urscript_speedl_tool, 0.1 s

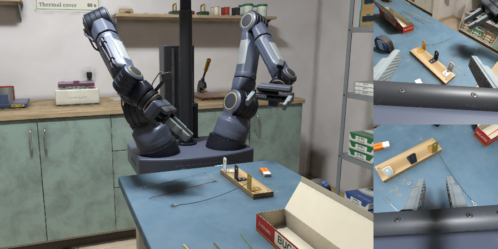R -2 238 1014, 73 64 -25, -23 -11 -97, 33. L 254 183 1209, -46 27 -85, -88 -5 46, 110. Camera 394, 0 20 98, 100 1 0

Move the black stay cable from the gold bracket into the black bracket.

speedl(in_tool([0.054, 0.025, 0.206, 0.19, -0.41, -0.57]), a=5) # right
rq_move(179) # right
speedl(in_tool([0.000, 0.000, 0.000, 0.00, 0.00, 0.00]), a=5) # left
rq_move(0) # left
